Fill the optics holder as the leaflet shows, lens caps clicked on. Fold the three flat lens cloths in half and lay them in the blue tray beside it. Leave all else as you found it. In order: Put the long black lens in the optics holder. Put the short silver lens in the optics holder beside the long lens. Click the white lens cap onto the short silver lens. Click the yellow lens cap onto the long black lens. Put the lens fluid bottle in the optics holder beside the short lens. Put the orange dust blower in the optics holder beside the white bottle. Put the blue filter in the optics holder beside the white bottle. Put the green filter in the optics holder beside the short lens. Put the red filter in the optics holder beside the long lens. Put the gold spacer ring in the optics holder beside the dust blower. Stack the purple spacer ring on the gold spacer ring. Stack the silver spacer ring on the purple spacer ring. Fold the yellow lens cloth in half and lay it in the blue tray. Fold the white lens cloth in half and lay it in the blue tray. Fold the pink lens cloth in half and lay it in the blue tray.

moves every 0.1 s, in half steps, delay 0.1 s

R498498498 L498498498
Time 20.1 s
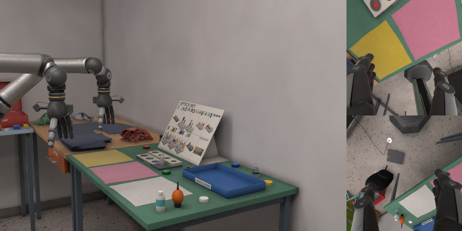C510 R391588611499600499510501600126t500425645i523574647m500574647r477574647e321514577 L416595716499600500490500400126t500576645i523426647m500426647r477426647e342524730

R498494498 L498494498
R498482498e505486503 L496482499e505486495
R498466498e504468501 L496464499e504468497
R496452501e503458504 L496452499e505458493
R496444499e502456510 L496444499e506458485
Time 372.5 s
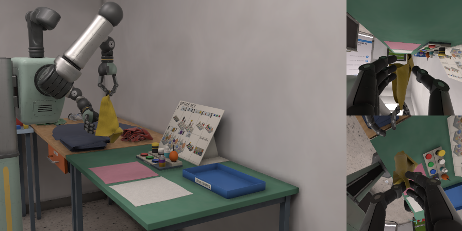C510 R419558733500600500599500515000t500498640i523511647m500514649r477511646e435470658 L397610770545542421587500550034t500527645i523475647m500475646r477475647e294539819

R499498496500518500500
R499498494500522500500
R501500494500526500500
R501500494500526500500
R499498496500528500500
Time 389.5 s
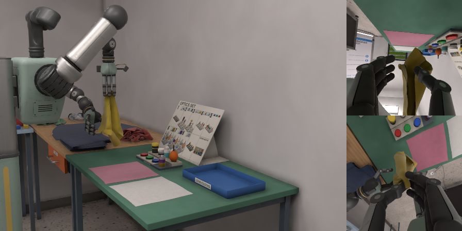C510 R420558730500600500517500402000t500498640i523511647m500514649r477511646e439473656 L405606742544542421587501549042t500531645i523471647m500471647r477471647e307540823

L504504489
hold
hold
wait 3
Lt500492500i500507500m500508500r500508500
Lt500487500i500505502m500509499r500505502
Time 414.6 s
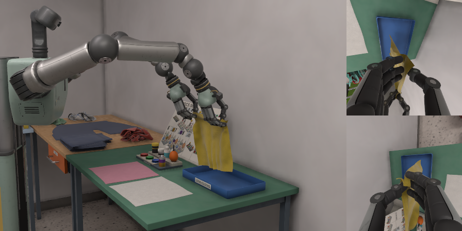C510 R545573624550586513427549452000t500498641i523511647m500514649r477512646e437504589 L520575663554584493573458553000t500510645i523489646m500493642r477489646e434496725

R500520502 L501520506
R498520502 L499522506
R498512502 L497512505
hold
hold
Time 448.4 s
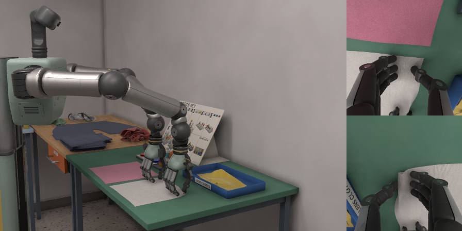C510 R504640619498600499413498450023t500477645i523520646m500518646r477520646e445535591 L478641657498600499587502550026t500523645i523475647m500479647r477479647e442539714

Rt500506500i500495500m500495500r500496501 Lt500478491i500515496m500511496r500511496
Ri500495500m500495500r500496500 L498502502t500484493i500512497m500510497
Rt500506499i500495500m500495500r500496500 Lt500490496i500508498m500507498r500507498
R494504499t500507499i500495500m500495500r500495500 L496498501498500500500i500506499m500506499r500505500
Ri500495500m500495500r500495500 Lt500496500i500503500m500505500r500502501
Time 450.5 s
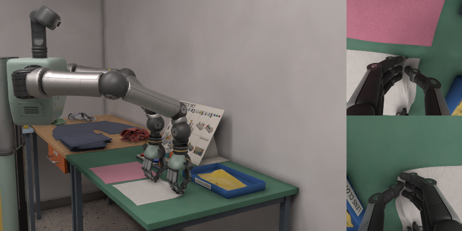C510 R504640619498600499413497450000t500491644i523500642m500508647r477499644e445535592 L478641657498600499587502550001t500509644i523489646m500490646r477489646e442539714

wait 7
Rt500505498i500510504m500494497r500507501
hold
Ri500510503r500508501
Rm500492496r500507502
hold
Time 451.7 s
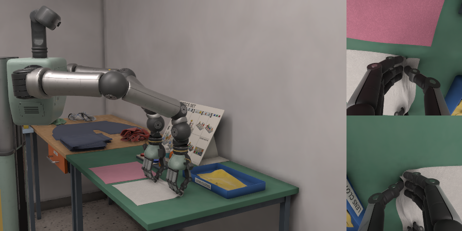C510 R504640619498600499413497450000t500491644i523509646m500508647r477507645e445535592 L478641657498600499587502550000t500508644i523489646m500491646r477489646e442539714

hold
Rm500491496
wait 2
R494496501 L498494502
R494488499 L496486501
R494478499502500498500 L496478501502500498500
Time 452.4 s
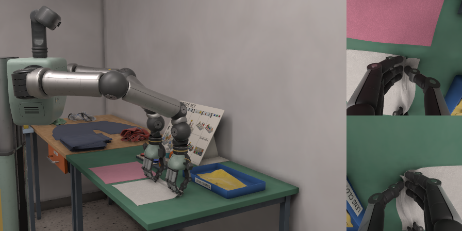C510 R504640619497600499413497450000t500491644i523511646m500509647r477510647e444534591 L478640657498600499587502550000t500508644i523489646m500491646r477489647e442538715

R492470499 L496472501
R490468500502500498500 L496468501
R492472499 L496472503500500498500
R494476499500500498500 L498476502
R496480499500500498500 L496480501m500510495
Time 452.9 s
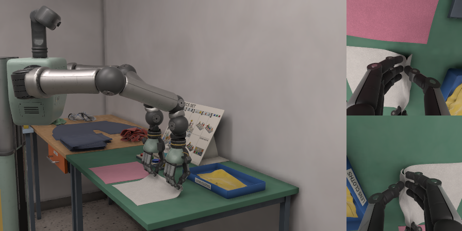C510 R502633618499600500413499450000t500491644i523511646m500508647r477511647e442530586 L478633656500600499587500550000t500509644i523489647m500491646r477489647e442533716

L496488501502500500500
hold
R496498503 Lm500510495
hold
hold
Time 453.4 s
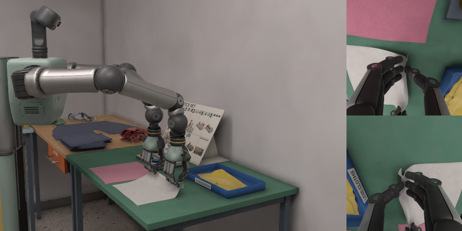C510 R502632618500600500413500450000t500491644i523511646m500508646r477511647e442529585 L478632656500600500587500550000t500509644i523489647m500492645r477489647e442533716

hold
hold
hold
Rm500491496
hold
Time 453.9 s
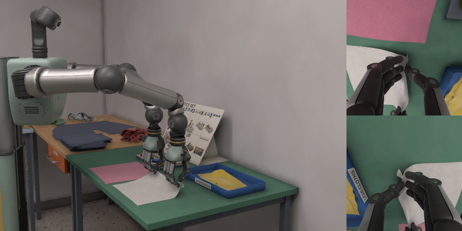C510 R502632618500600500413500450000t500491644i523511646m500508646r477511647e442529585 L478632656500600500587500550000t500509644i523489647m500492645r477489647e442533716

hold
Lm500510495
hold
hold
hold
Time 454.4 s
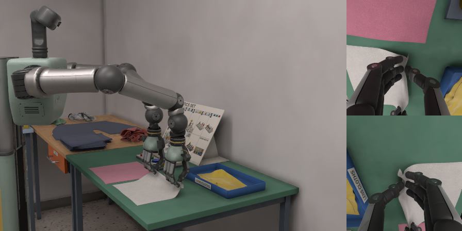C510 R502632618500600500413500450000t500491644i523511646m500508646r477511647e442529585 L478632656500600500587500550000t500510645i523489647m500492645r477489647e442533716

Lm500510495
hold
hold
hold
hold
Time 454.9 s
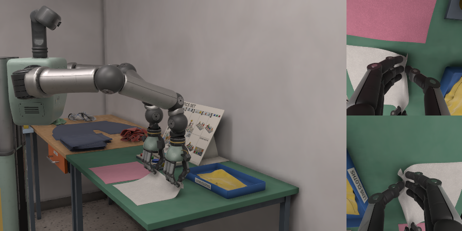C510 R502632618500600500413500450000t500491644i523511646m500508646r477511647e442529585 L478632656500600500587500550000t500510645i523489647m500492645r477489647e442533716

Lm500510495
hold
hold
hold
hold
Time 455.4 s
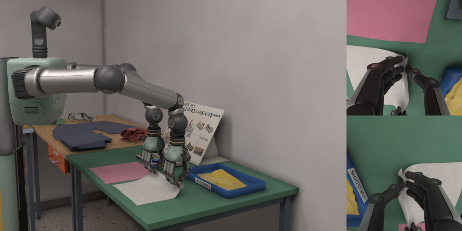C510 R502632618500600500413500450000t500491644i523511646m500508646r477511647e442529585 L478632656500600500587500550000t500510645i523489647m500492645r477489647e442533716

hold
hold
hold
hold
hold
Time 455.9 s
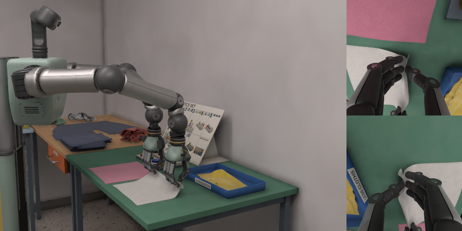C510 R502632618500600500413500450000t500491644i523511646m500508646r477511647e442529585 L478632656500600500587500550000t500510645i523489647m500493645r477489647e442533716

Lm500510495
hold
hold
hold
hold
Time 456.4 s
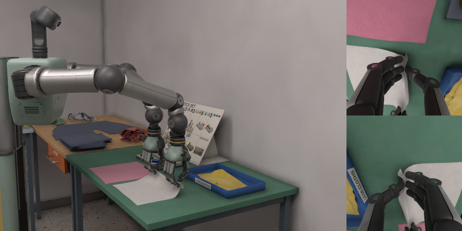C510 R502632618500600500413500450000t500491644i523511646m500508646r477511647e442529585 L478632656500600500587500550000t500510645i523489647m500493645r477489647e442533716

hold
hold
hold
hold
hold
hold
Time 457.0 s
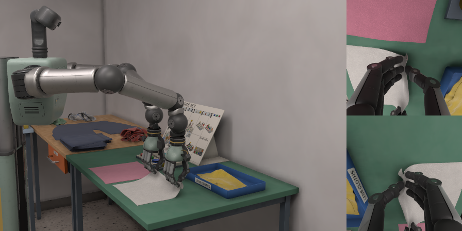C510 R502632618500600500413500450000t500491644i523511646m500508646r477511647e442529585 L478632656500600500587500550000t500510645i523489647m500493645r477489647e442533716

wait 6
R498494500 L496494501
R493478497502500498500 L492480499500500498500
R489462494 L489462498
R486454492502498498500 L487454496499500496500e499470506
R488454492502498498500 L487454496499500496500e497464507
R490452492502500498500 L491454497499498496500e496464499
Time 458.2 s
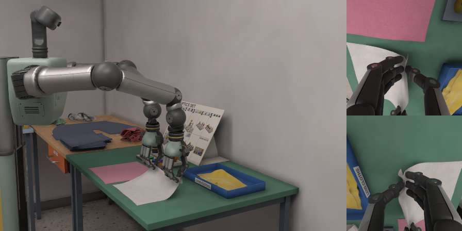C510 R501624617502600501414502450000t500491644i523511646m500508646r477511647e439524580 L476624655502600500587498550000t500510645i523489647m500493645r477489647e442526717

R493452493502500498500 L493452497499498496500e493460497
R495454495501500496500 L493454497499500496500e492460501
R495450497501500496500 L494452499499500496500
R495448497501500496500 L496448501499500494500
R497448496501498496500 L498448500499500494500e490462502
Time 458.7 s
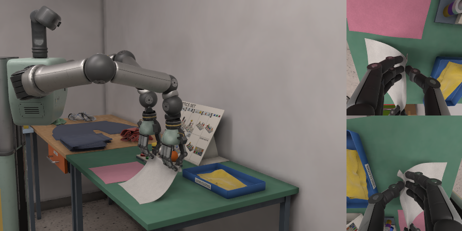C510 R500611614505600503414506450000t500491644i523511646m500508646r477511647e435518575 L475612654506600500586495550000t500510645i523489647m500493645r477489647e440516719

R501448496501500496500 L500448500499500494500e486452498
R501448496503500495500 L502448498499500494500
R503446495503500493500 L502448500499498492500
R506448497503500491500e487474494 L504448499499500492500m500510495
R508452499503500491500e490468502 L506452501499500492500
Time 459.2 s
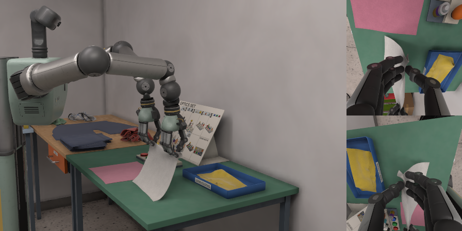C510 R501598613510599505414511450000t500491644i523511646m500508646r477511647e430511571 L476598653513599499585489551000t500510645i523489647m500493644r477489647e437505720

R508454501503498493500e488468502 L507454503499500492500
R512456500503500491500e490474504 L511456502498500490500e486468500
R516458501502500489500 L514458502498500488500m500510495e481462495
R523460502502500489500 L521460504500500488500e483470495
R529460503504500489500 L527462505500500488500e489480498
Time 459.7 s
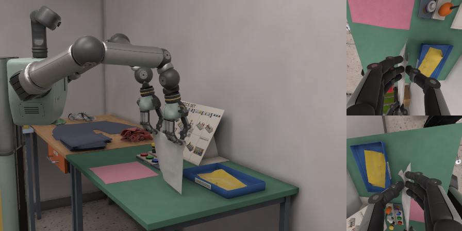C510 R505586613518598508416520450000t500491644i523511646m500508646r477511647e427505571 L480586653522598497584482551000t500511645i523489647m500493644r477489647e433496721

R534464506504500489500 L532466509498498488500
R536468508504500487500 L534468510498498486500
R538472508502500487500 L536472510500500486500
R536476508502500487500 L536476510500500486500
R536482508502500487500 L536482510498500486500
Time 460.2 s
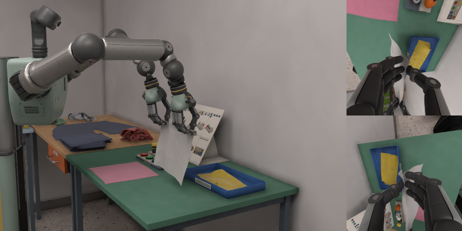C510 R516578614528595511418530450000t500491644i523511646m500508646r477511647e428503573 L490578655533594497581473552000t500511645i523489647m500493644r477489647e431493721

R538486508502500487500e514514512 L538486510498500488500m500510495
R541488511502500487500 L539490514498500488500
R541492511502500489500 L539490514498500488500
R541490511502500489500 L541490515498500488500
R539490512500500490500 L539492516496500489500
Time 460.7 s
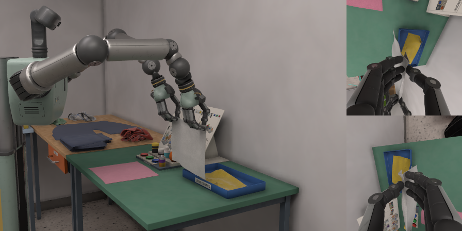C510 R527575616538592514422539451000t500491644i523511646m500508646r477511647e431505576 L502575657544590496578465552000t500511645i523489647m500493644r477489647e432493723

R535494512500502490500 L535494514496500489500
R530496511500502490500 L529496513499500492500
R524498510501500492500 L524498512499500494500
R520498509499500492500 L520500511499500494500
R518502509499500494500 L518502511499500494500
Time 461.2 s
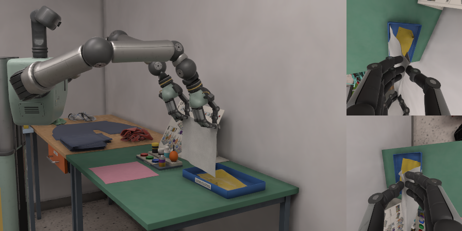C510 R537574619545588514425546452000t500491644i523511646m500508646r477511647e434507580 L511574660550586494575460553000t500511645i523489647m500493644r477489647e433495725

R518504511499500494500 L517504513499500494500
R516506511499500494500 L514506512
R514506508 L514506510497500496500
R509506505499502496500 L510506508
R505508505 L505508507
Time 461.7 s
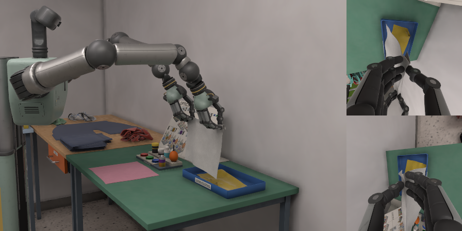C510 R542576621549586513427548452000t500491644i523511646m500508646r477511647e436509583 L516576663554584493573458553000t500511645i523489647m500493644r477489647e435497727

R503508506 L501508504
R501506504 L499508504
R498508502 L499510504
R498510502 L499508504
L496504503
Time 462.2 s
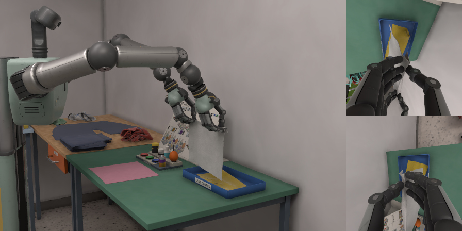C510 R543579622550586513427549452000t500491644i523511646m500508646r477511647e437510583 L518579663553584493573458553000t500511645i523489647m500493644r477489647e435499727

L496500503
hold
hold
hold
hold
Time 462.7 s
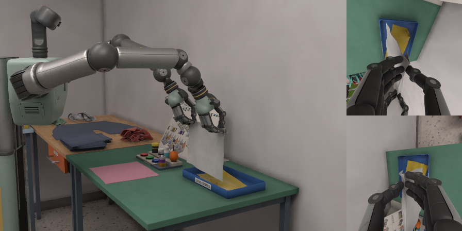C510 R543579622550586513427549452000t500491644i523511646m500508646r477511647e437510583 L517580663554584493573458553000t500511645i523489647m500493644r477489647e435499727

hold
hold
hold
hold
hold
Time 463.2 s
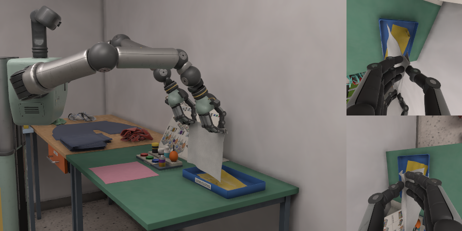C510 R543579622550586513427549452000t500491644i523511646m500508646r477511647e437510583 L518580663554584493573458553000t500511645i523489647m500493644r477489647e435499727

hold
hold
hold
hold
hold
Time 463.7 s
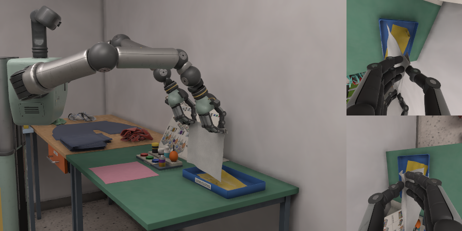C510 R543579622550586513427549452000t500491644i523511646m500508646r477511647e437510583 L518580663554584493573458553000t500511645i523489647m500493644r477489647e435499727

hold
hold
hold
hold
hold
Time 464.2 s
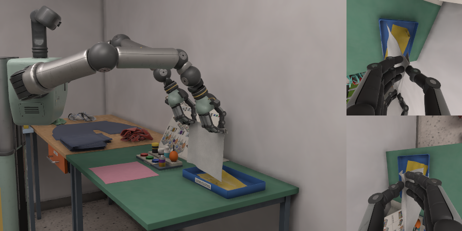C510 R543579622550586513427549452000t500491644i523511646m500508646r477511647e437510583 L518580663554584493573458553000t500511645i523489647m500493644r477489647e435499727

hold
hold
hold
hold
hold
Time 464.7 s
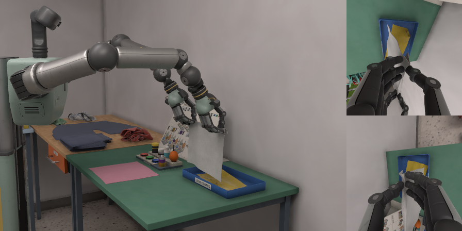C510 R543579622550586513427549452000t500491644i523511646m500508646r477511647e437510583 L518580663554584493573458553000t500511645i523489647m500493644r477489647e435499727

hold
hold
hold
hold
hold
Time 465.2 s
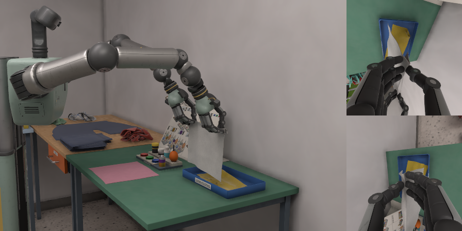C510 R543579622550586513427549452000t500491644i523511646m500508646r477511647e437510583 L518580663554584493573458553000t500511645i523489647m500493644r477489647e435499727

hold
hold
hold
hold
hold
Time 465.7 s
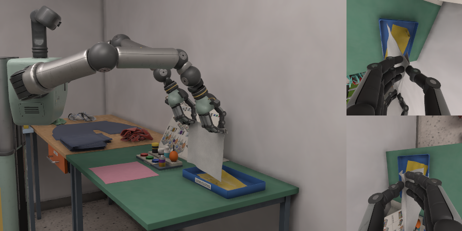C510 R543579622550586513427549452000t500491644i523511646m500508646r477511647e437510583 L518580663554584493573458553000t500511645i523489647m500493644r477489647e435499727

hold
hold
hold
hold
hold
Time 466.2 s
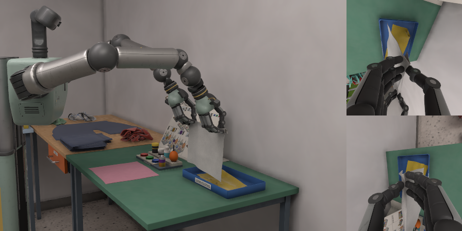C510 R543579622550586513427549452000t500491644i523511646m500508646r477511647e437510583 L518580663554584493573458553000t500511645i523489647m500493644r477489647e435499727

hold
hold
hold
hold
hold
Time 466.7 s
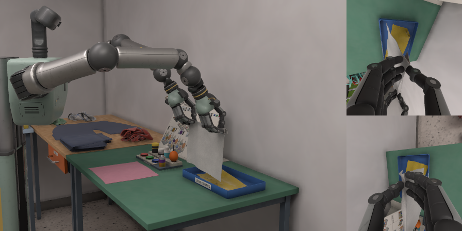C510 R543579622550586513427549452000t500491644i523511646m500508646r477511647e437510583 L518580663554584493573458553000t500511645i523489647m500493644r477489647e435499727

hold
hold
hold
hold
hold
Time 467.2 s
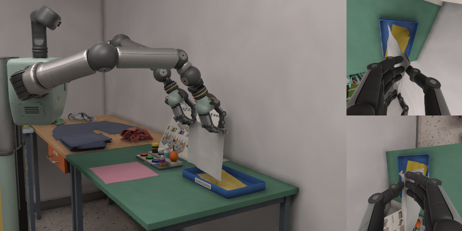C510 R543579622550586513427549452000t500491644i523511646m500508646r477511647e437510583 L518580663554584493573458553000t500511645i523489647m500493644r477489647e435499727

hold
hold
hold
hold
hold
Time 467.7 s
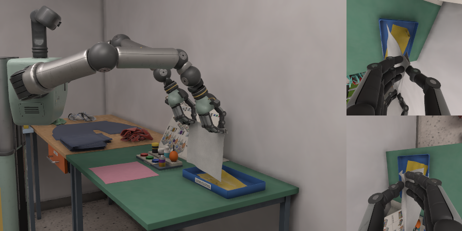C510 R543579622550586513427549452000t500491644i523511646m500508646r477511647e437510583 L518580663554584493573458553000t500511645i523489647m500493644r477489647e435499727

hold
hold
hold
hold
hold
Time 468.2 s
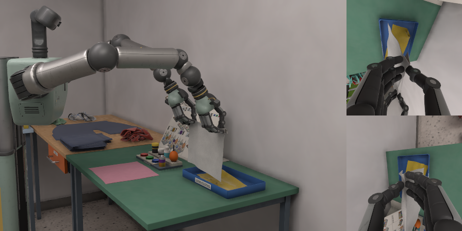C510 R543579622550586513427549452000t500491644i523511646m500508646r477511647e437510583 L518580663554584493573458553000t500511645i523489647m500493644r477489647e435499727

hold
hold
hold
hold
hold
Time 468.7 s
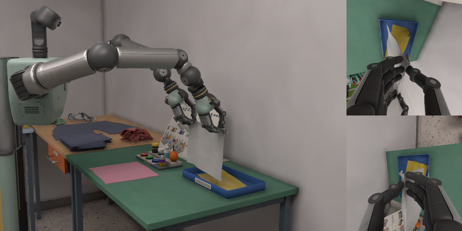C510 R543579622550586513427549452000t500491644i523511646m500508646r477511647e437510583 L518580663554584493573458553000t500511645i523489647m500493644r477489647e435499727

hold
hold
hold
hold
hold
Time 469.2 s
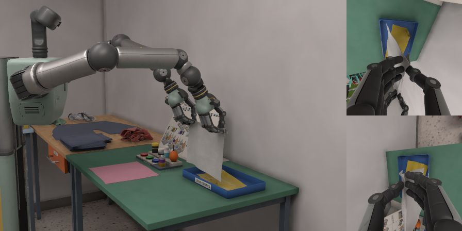C510 R543579622550586513427549452000t500491644i523511646m500508646r477511647e437510583 L518580663554584493573458553000t500511645i523489647m500493644r477489647e435499727

hold
hold
hold
hold
hold
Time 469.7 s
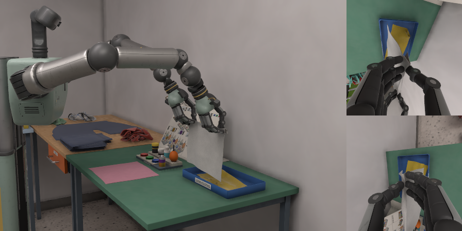C510 R543579622550586513427549452000t500491644i523511646m500508646r477511647e437510583 L518580663554584493573458553000t500511645i523489647m500493644r477489647e435499727

hold
R498508498 L498508500
R497518496 L497520496
R499524496 L497526494
R501522496 L499524496
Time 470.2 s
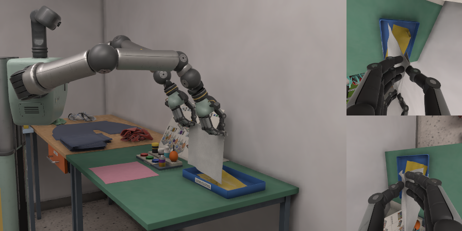C510 R543583621550586513427549452000t500491644i523511646m500508646r477511647e438512583 L518583662553584493573458553000t500511645i523489647m500493644r477489647e436501726

R502520498 L502520500
R502518500 L502520502
R502520502 L502522502
R504520501500500498500 L502520502
R507518503 L505520503
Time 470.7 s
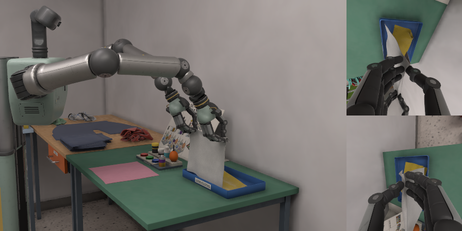C510 R545589621550586513428549452000t500491644i523511646m500508646r477511647e439516583 L519590661554584493573458554000t500511645i523488647m500493644r477489647e438505725

R509518505500500498500 L509520507
R514516510499500496500 L514518512
R516518511499502496500 L517518513
R518518513499502496500 L519520515
R521520515499500494500 L521520517
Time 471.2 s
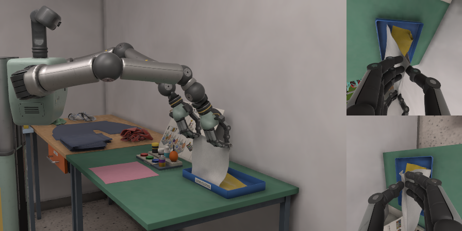C510 R549595623552584513429551452000t500491644i523511646m500508646r477511647e441520587 L524596664553584493573458553000t500511645i523488647m500493644r477489647e440510724

R521522515501500494500 L521522517
R523524516501500494500 L523526518
R527528518501500494500 L528526520
R530530519501500492500 L530528521498500502500
R530532519501500492500 L530530523
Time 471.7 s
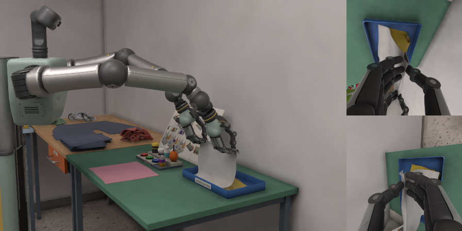C510 R557602627557581513432555452000t500491644i523511646m500508646r477511647e445527594 L531603668553585492574459554000t500511645i523488647m500493644r477489647e441517723

R528530520501500492500 L528530524
R525528518501500492500 L526528520
R523528514501502494500 L525526518
R523530514499502494500 L523528518
R523530516499500494500 L524528520
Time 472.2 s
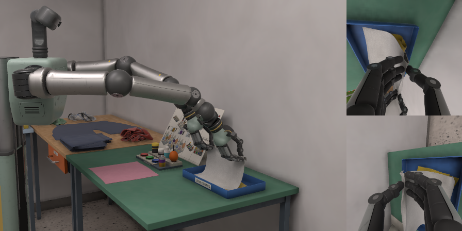C510 R565611632561578514435560453000t500491644i523511646m500508646r477511647e448536605 L540612673552585492574459554000t500511645i523488647m500493644r477489647e442526720

R521530515499500494500 L521528519500500498500e501554484
R518530513501502494500 L519526519e501558482
R514528508501502494500e496566582 L515524518502500498500
R510516510499500492500e492556562 L513520516
R506506511e495526519 L508516513
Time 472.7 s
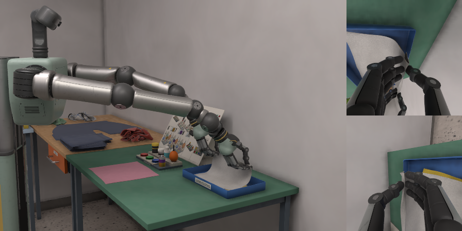C510 R572619636565575514438563453000t500491644i523511646m500508646r477511647e448550623 L546619676553584492574458553000t500511645i523488647m500493644r477489647e442538716

R495506505e500508500 L503506508
Re499504496 L497500505
R489500496e498508498
hold
hold
